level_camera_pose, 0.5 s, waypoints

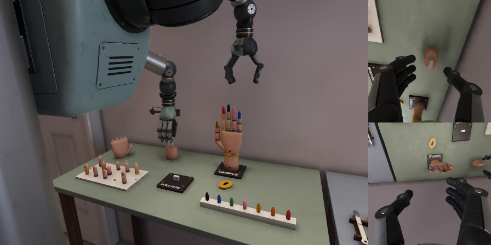R 217 93 879, 0 100 0, -90 0 43, 70, tips 0 -45 145, 23 43 146, 0 43 146, -23 43 146. L -83 359 1032, -2 100 -3, 38 3 92, 59, tips 0 39 145, 23 -37 147, 0 -37 147, -23 -37 147. Base. Camera 473, -1 27 96, 100 5 0
R554523470500600500410500543070t500500500i500500500m500500500r500500500 L479590508498600497538503592059t500500500i500500500m500500500r500500500 B500500500

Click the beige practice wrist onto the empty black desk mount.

L480601508499600497538503592058
